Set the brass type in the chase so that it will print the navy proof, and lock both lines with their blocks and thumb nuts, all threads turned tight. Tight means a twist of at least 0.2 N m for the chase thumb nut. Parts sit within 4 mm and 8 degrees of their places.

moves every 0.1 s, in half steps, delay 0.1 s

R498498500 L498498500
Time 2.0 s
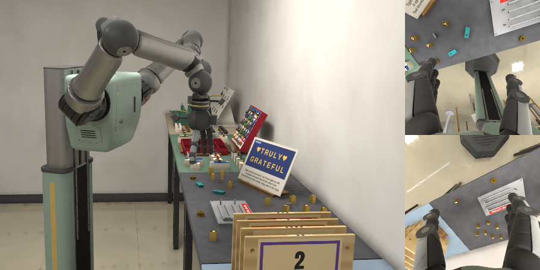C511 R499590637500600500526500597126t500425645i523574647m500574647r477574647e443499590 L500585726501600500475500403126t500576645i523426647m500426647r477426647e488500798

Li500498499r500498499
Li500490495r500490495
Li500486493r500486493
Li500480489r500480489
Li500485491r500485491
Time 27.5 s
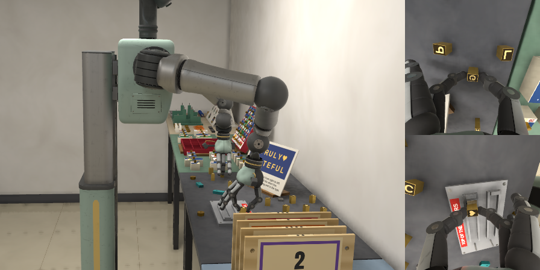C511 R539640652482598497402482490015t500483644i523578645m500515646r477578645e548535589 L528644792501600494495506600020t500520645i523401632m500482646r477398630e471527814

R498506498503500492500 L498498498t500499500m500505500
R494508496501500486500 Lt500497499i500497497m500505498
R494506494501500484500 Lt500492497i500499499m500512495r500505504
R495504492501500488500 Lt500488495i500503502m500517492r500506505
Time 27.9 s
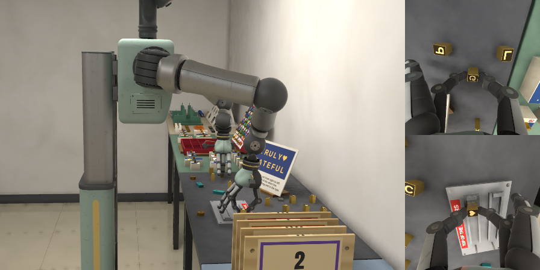C511 R538642651490599498401490490015t500483644i523578645m500515646r477578645e547536588 L528644792501600494495506600016t500518645i523402633m500485646r477399630e471527814

R496502494500500494500 Li500505504r500506505
Lt500488495i500505504m500517493r500506505
Li500503502r500507505
Li500502502r500507505
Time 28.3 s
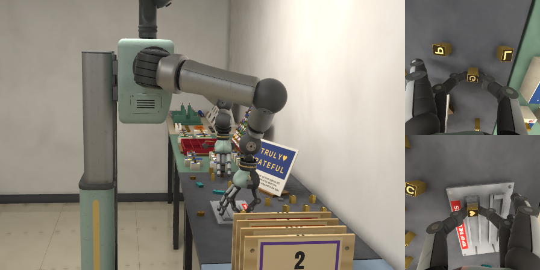C511 R538643651493600498401493490015t500483644i523578645m500515646r477578645e547536587 L528644792501600494495506600015t500517644i523409639m500485646r477407637e471527814

Li500502501r500507504
Rt500505498m500492497 L499488488500510500500i500502501r500507504
R498500496500498500500t500499500m500499500 L498474470500528500500r500507504
Rm500501500 L498454444500550500500r500507504
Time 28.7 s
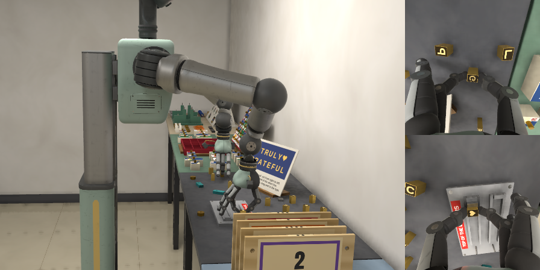C511 R538643651493600498401493489016t500483644i523578645m500516646r477578645e547536587 L528642789500600494505506600015t500517644i523415643m500485646r477415642e471526814

L498434420498572500500
R498498496500502498500t500499500 L500432400498590502500
R498494498m500501500 L499446390498600502500e568478481
R498484498t500495500i500502499m500505500r500502499 L499468388498602502500e587480469
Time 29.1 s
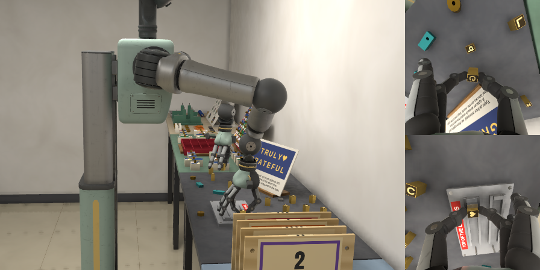C511 R538642650493600498401493490019t500481644i523578645m500518646r477578645e547536587 L527629769496600495564507577015t500517644i523416643m500485646r477420644e479522812

R498472500t500490501i500513493m500510500r500513493 L499484386498606504500e604488458
R507470492502508500500i500518489r500518489 L497496385498604504500r500502500e611496442
R521472482502524500500i500518488r500518488 L497498383498606504500e616494429
R541480465500544500500i500512491m500502500r500512491 L497496383498604504500e613496414
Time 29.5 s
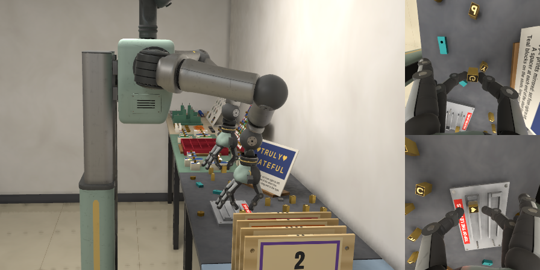C511 R539637649493600499400493494035t500473645i523591638m500526646r477591638e547533585 L527628747491600499598509517015t500517644i523416643m500485646r477421645e496521804

R562490449500566500500i500508494r500508494 L495498381498606502500e608498402
R575496438500582500500i500505496r500505496e476494444 L495498383500604502500
R583496432500592498500 L497496383500606502500
R586498430500594498500 L497498383500606502500
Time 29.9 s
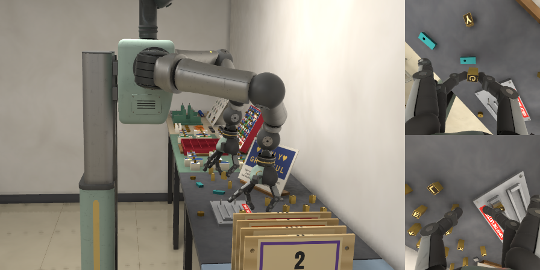C511 R554635638494600502411493546038t500472645i523601630m500527646r477601630e543531575 L527627722491599507580511441015t500517644i523416643m500485646r477422644e520519782

R588500431500596498500i500501499r500501499 L493500385500606502500
R585502434500592498500 L495496387502604500500
R579508438500586498500 L495498387502604498500
R564512449498570498500e498506498 L495498389500604498500
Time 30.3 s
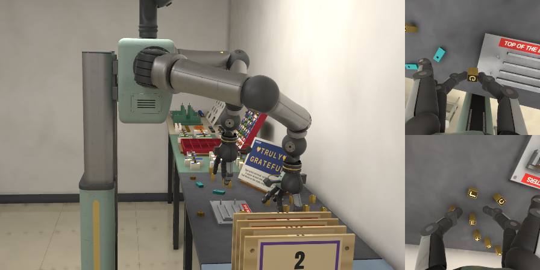C511 R574636623497600506463494593038t500471645i523602629m500527646r477602629e537532566 L526628697498599514513514402015t500517644i523416643m500485646r477422644e535519752

R547514462498554498500 L495498387500606498500e510486368
R528510480498534498500 L495496389502606498500
R509504493 L494496391502604498500
L492504395500602498500
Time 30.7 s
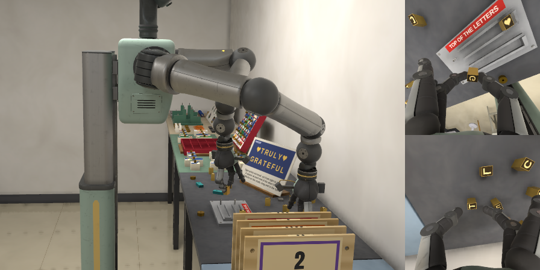C511 R583639616500600505498495600038t500471645i523602629m500527646r477602629e537534565 L526628669511599512431516430015t500517644i523416643m500485646r477422644e538516717

R498496504 L494512401498596496500e487518431
R498496504 L496518419498580496500e490530451
R498498504500500500500 L496518444498560498500e493524465
Re500504502 L497514466498538498500e495522484
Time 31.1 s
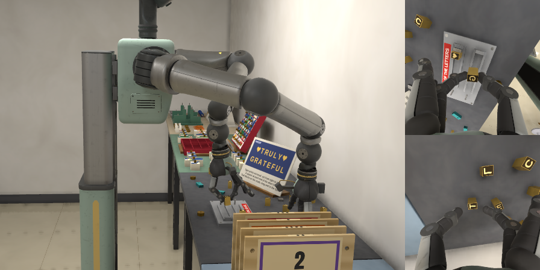C511 R583639616500600505497495600038t500471645i523602629m500527646r477602629e537534565 L526631650518598504403518482015t500517644i523416643m500485646r477422644e535520704

L497506486
L498498498500502500500
L498498502500500500500
hold
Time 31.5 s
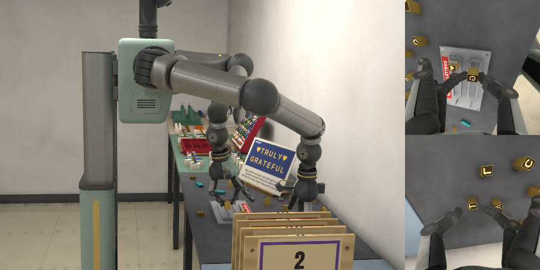C511 R583639616500600505497495600038t500471645i523602629m500527646r477602629e537534565 L526632648518598502402518489015t500517644i523416643m500485646r477422644e535522703

hold
L498498504
R498496504 L498498506
L498500506
R498496504
hold
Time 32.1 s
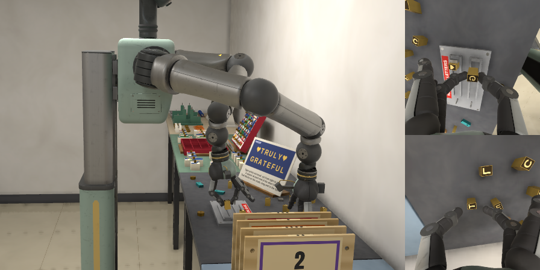C511 R583639616500600505497495600038t500471645i523602629m500527646r477602629e537534565 L526632649518598502402518489015t500517644i523416643m500485646r477422644e535522703

hold
R498508500t500501500 L498512498
R498520500t500505500m500496500 L500528496e498538500
R498526500 L500528498e500544506
